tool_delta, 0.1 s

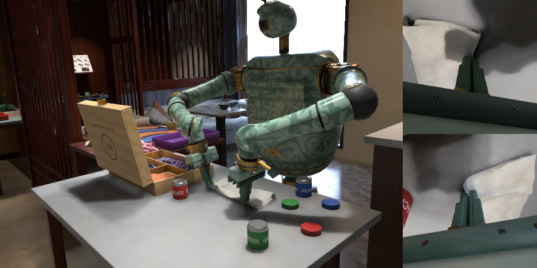R 9 414 1106, 24 96 -11, 76 -12 64, 2. L 114 414 972, -6 96 26, -80 11 -59, 2. Base. Camera 437, -1 21 98, 100 5 0

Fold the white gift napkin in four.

R499499500500499500512 L499502499499500500512 B500500500
